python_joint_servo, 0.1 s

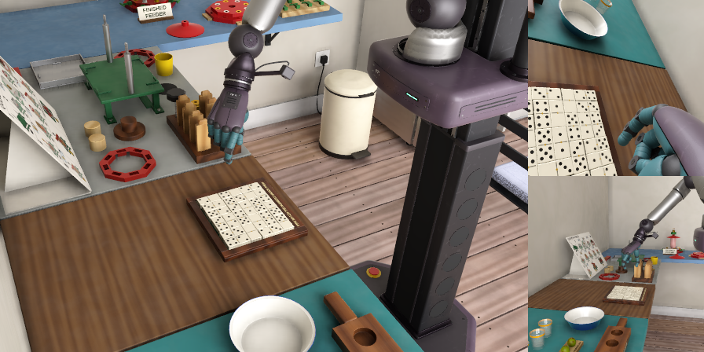R joints 73 68 51 111 -34 17 -63, 452 -114 136, 1 -3 -100, 67 74 -1, 41, tips 15 9 118, 15 86 118, 7 44 74, -10 40 65, -21 39 59. Torso joints 817. Base. Camera 910 896 869, -38 -72 -58, -89 45 3
arm.servo_j([1.277, 1.181, 0.882, 1.938, -0.597, 0.296, -1.099])
arm.gripper.move(0.041)
arm.move_thumb(0.015, 0.009, 0.118)
arm.move_index(0.015, 0.086, 0.118)
arm.move_middle(0.007, 0.044, 0.074)
arm.move_ring(-0.010, 0.040, 0.065)
arm.move_little(-0.021, 0.039, 0.059)
torso.move(0.817)
base.move(0.000, 0.000, 0.000)

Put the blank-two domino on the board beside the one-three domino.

arm.servo_j([1.284, 1.083, 0.854, 2.026, -0.556, 0.189, -0.996])
arm.move_thumb(0.014, 0.009, 0.117)
arm.move_index(0.015, 0.085, 0.118)
